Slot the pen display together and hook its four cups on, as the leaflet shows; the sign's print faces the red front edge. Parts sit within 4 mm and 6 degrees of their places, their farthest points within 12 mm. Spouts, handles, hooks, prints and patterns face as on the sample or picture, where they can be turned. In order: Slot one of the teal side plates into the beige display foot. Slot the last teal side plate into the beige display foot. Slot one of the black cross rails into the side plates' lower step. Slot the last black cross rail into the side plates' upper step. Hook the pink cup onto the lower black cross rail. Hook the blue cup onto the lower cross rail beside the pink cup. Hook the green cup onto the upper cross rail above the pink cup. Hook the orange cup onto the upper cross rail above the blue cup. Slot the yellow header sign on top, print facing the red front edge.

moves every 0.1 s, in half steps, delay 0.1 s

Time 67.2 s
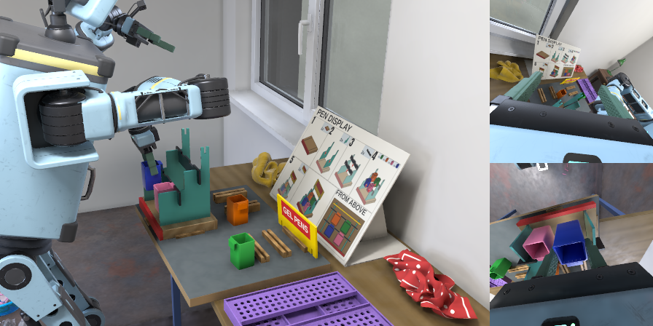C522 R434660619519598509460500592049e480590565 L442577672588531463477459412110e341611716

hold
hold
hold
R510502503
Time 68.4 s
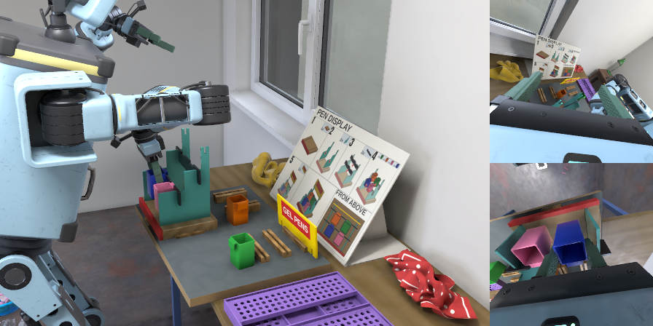C522 R437667621518598509460499592049e480594564 L442577672588531463477459412110e341611716

R500518500500500500500
hold
R500504500
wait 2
R500500500500500500500
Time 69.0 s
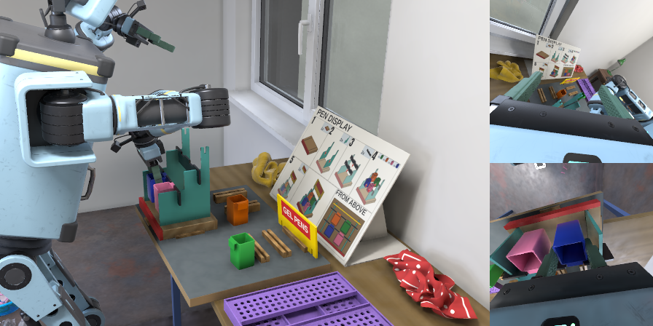C522 R437669621519598509460499592049e480595565 L442577672587531463477459412110e341611716

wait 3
R500500500500500500510
R500500500500500500509
hold
hold
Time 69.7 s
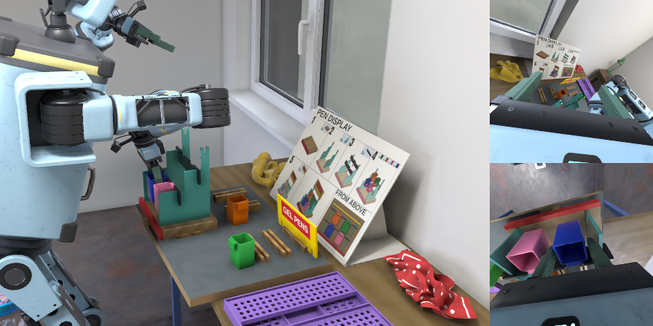C522 R437669621519598509460499592058e480595565 L442577672588531463477459412110e341611716

hold
R500484500
R500460500
R509440496
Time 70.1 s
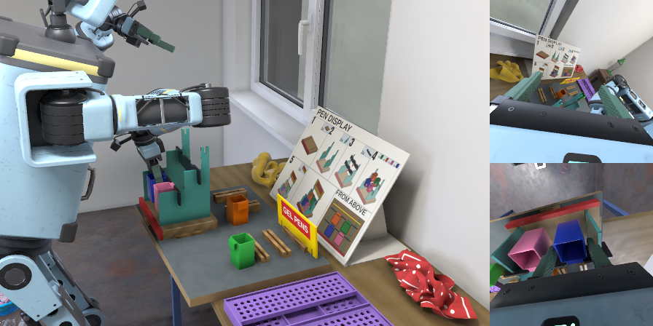C522 R437665621519598509460499592058e480592564 L442577672588531463477459412110e341611716

R523430493499500503519
R541430489510496505500
R557434481524492508500
R568442464526488505500
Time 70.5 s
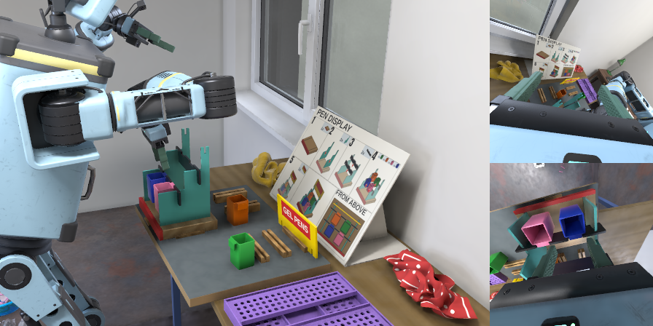C522 R445650619515597518457490590058e487585551 L441577672588531463477459412110e341611716

R573448449519488499500
R565462435493492505500
R554478422463496516500
R552490416456498521500
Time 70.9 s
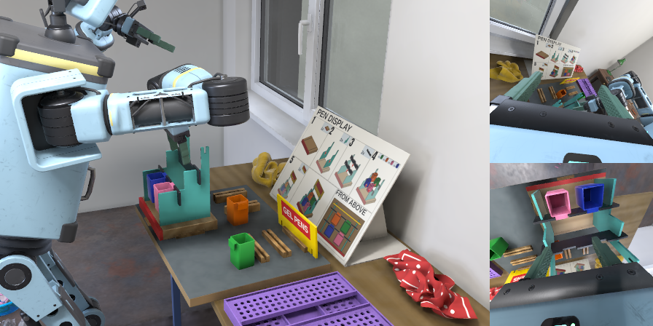C522 R459641605509598515452491587077e491580530 L442577672588531463477459412110e341611716

R554498411470500518500
R557510408485500510500e499504411
R557522408e493508402
R560530415
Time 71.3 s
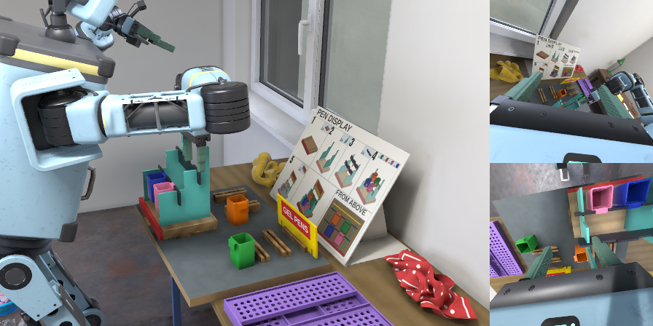C522 R471643585500600501452499588077e491580511 L442577672588531463477459412110e341611716

R562536419
R563542423
R564548425498500501500
R565552429
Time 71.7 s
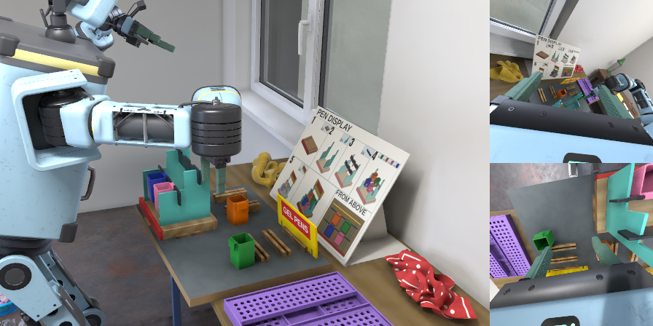C522 R485652569500600501452499588077e486586492 L442577672588531463477459412110e341611716

R564556431e475518445
R558556440
R554554450
R540546464
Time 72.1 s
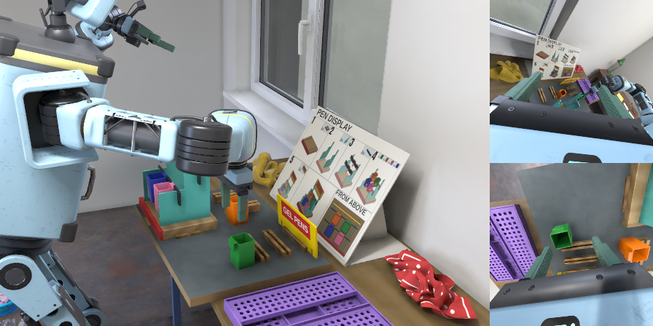C522 R498664555500600501452499588077e482590482 L442577672588531463477459412110e341611716

R523532481
R509520495
R502510499
R500504500
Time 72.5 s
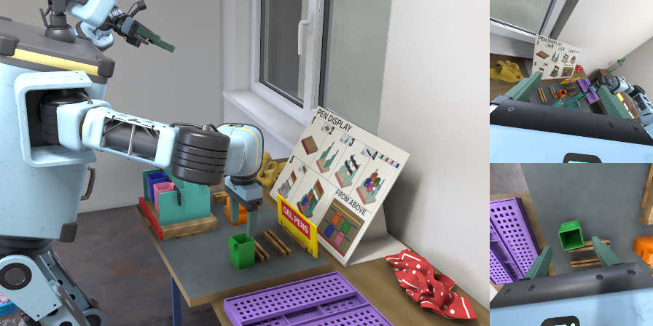C522 R501669553500600501452499588077e481592481 L442577672588531463477459412110e341611716

R500502500
hold
hold
R500516500
R500534500
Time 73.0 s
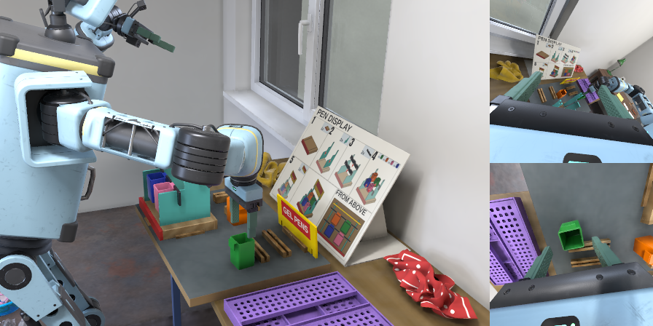C522 R501670553500600501452499588077e481593482 L442577672588531463477459412110e341611716

R497544499
R500544500
R500538500
R500528500
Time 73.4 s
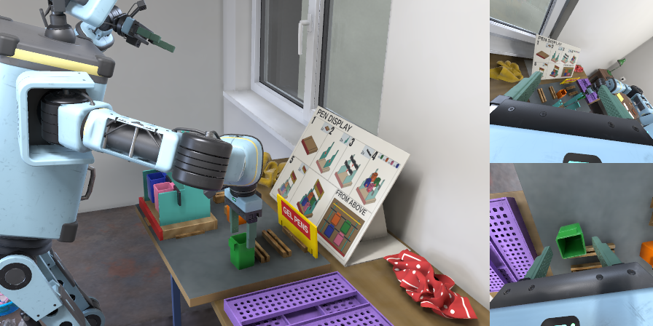C522 R501679553500600501452499588077e482597483 L442577672588531463477459412110e341611716

R500514500
R500506500
hold
R498500501500500500468
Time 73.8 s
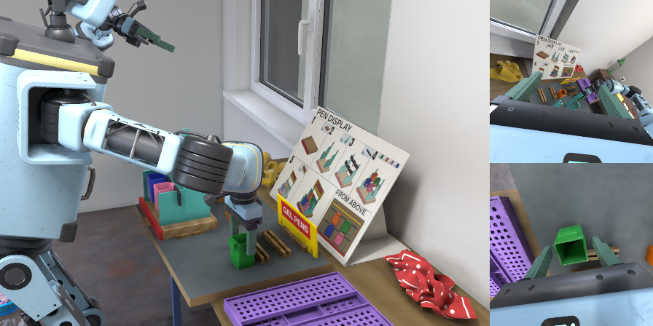C522 R501682553500600501452499588077e482598484 L442577672588531463477459412110e341611716

hold
hold
hold
R500500500500500500493
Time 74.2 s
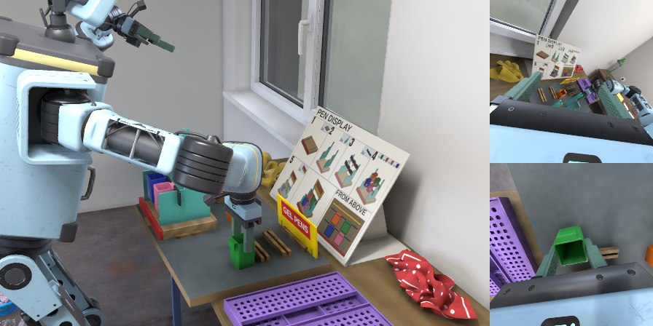C522 R501682553500600501452500588048e482598484 L442577672588531463477459412110e341611716

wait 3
R501476502502502499500
R500448506501506497500e500474494
R497424520504520492500e501466497
R492414535506536487500e503468501
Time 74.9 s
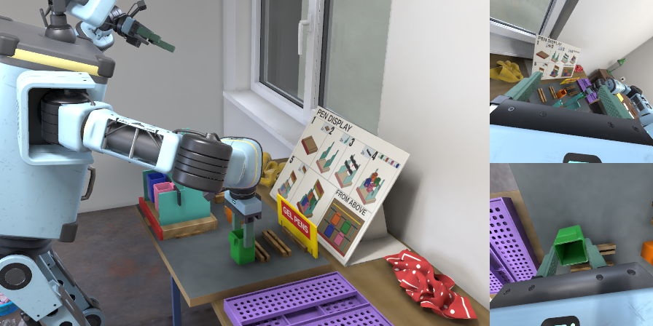C522 R501674554502600502456499590048e482594482 L442577672588531463477459412110e341611716

R489412545511552485500e504470505
R486416548513562484500
R484418549518564487500
R481418552523564487500
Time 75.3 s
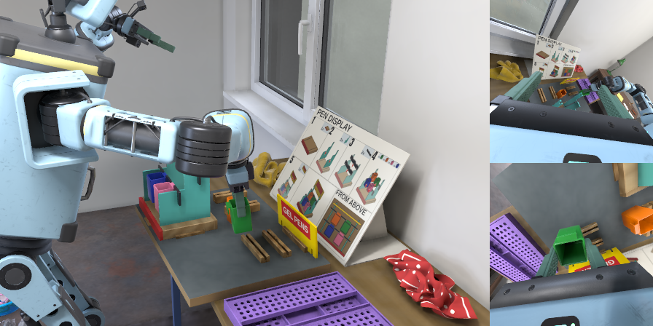C522 R498656563515599507494494600048e483588484 L442577672587531463477459412110e341611716

R477422553527566492500
R475422554528566496500
R473424553527566503500e513470536
R468428552524568508500e515466541
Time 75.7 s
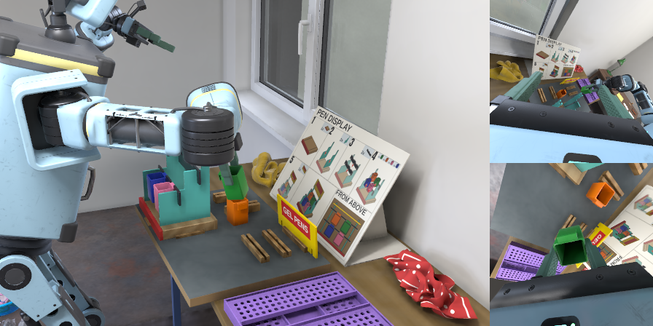C522 R493638575525595516540475588048e485583490 L442577672588531463477459412110e341611716

R464430552524568512500e515470546
R461434549523568517500e512470549
R456438548524570519500e510468550
R453442550524572519500e508466555
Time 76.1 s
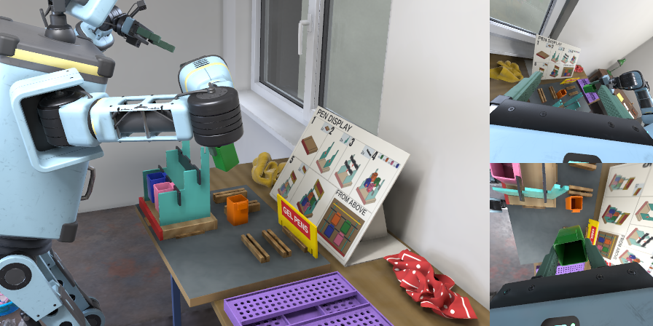C522 R485623586524595520579468552048e488576501 L442577672588531463477459412110e341611716

R449450547522574519500
R445458546521574522500
R440472544518574525500
R437486543515576529500e502478561
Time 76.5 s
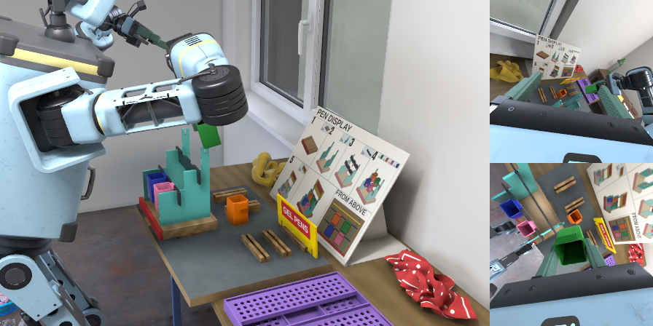C522 R473613596521595523598479498048e489570514 L442577672588531463477459412110e341611716

R441510535507576529500e500488564
R445530529499578532500e500500564
R453548522492578531500e501510559
R462562519488578526500
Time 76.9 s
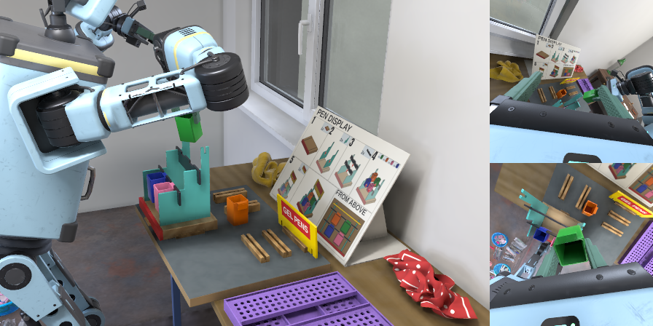C522 R460617603511598516583500444048e489569527 L442577672588531463477459412110e341611716

R473574514486574520500
R480586514485564516500
R488588513488542509500
R493584511495520504500
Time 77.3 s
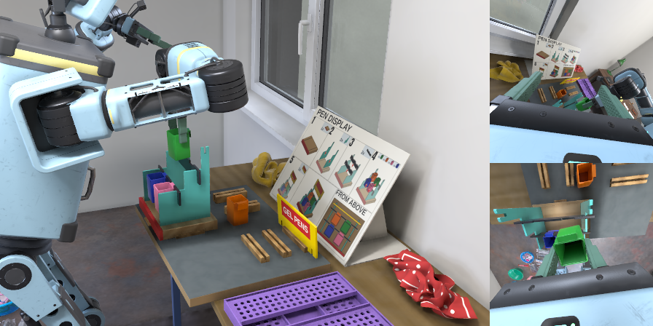C522 R455634606501600502545502411048e490577538 L442577672588531463477459412110e341611716

R498562505
R500540500
R502520499
R500510500500500500500
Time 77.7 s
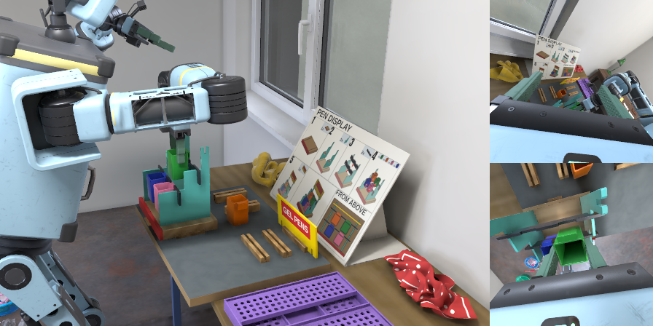C522 R454646607500600501540501409048e490583539 L442577672588531463477459412110e341611716

R501504502
hold
R500500500
hold
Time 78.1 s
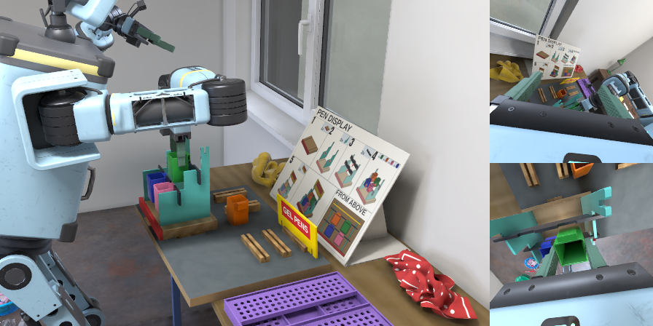C522 R454647608500600501540501409048e490583539 L442577672588531463477459412110e341611716

hold
R508502504
R515506507
R517508506
R512510504
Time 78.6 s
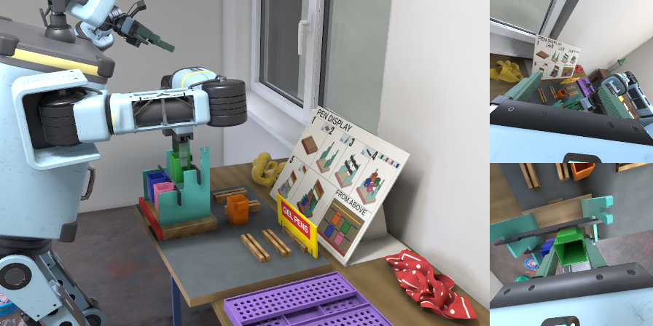C522 R457648609500600501540501409048e490584539 L442577672588531463477459412110e341611716

R505516502
R500522500
R499524498
R500522500e500504504
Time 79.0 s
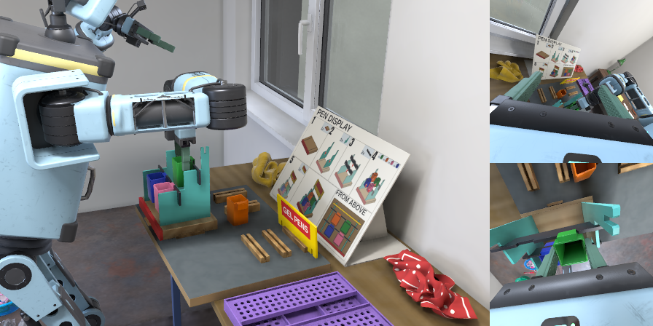C522 R458652609500600501540501409048e490587539 L442577672588531463477459412110e341611716

R498520501
R498518501
hold
hold
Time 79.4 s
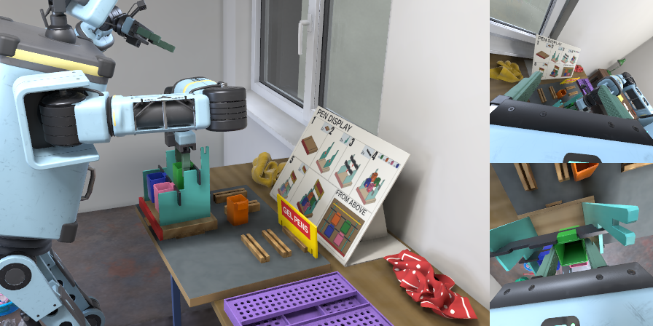C522 R458655609500600501540501408048e490588540 L442577672588531463477459412110e341611716

hold
hold
R499502498500500500510
R499500498500500500509
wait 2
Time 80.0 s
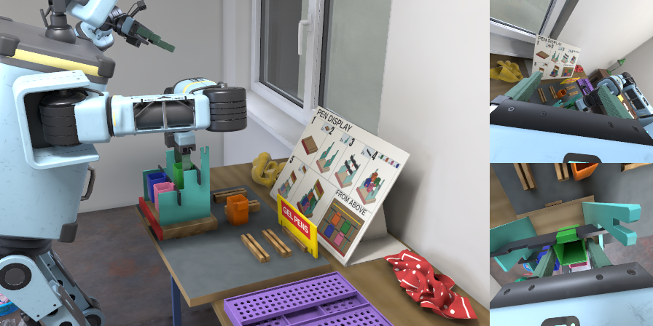C522 R457655609500600501540501408057e490588540 L442577672588531463477459412110e341611716

R501496502
R501478502
R501456502
R501438502501502497500
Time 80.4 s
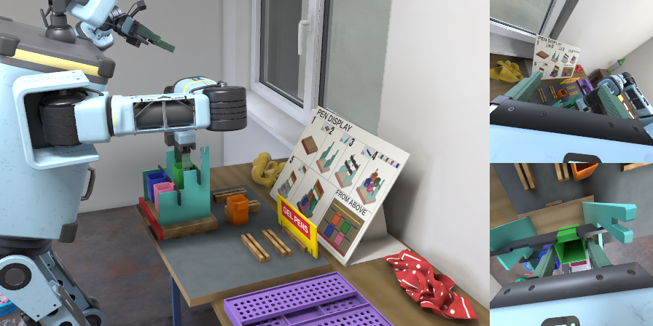C522 R458652609500600501540501408057e490585540 L442577672588531463477459412110e341611716

R501430508505506496519
R505434526518524491500
R513442546532544488500
R529452555541556489500
